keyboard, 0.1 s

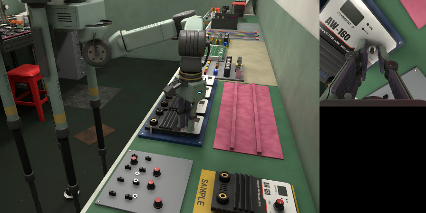R 86 411 699, 0 100 0, 53 0 -85, 18. Base. Camera 1264, 0 45 89, 100 0 0

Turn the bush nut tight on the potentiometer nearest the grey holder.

> d1 s1 q12
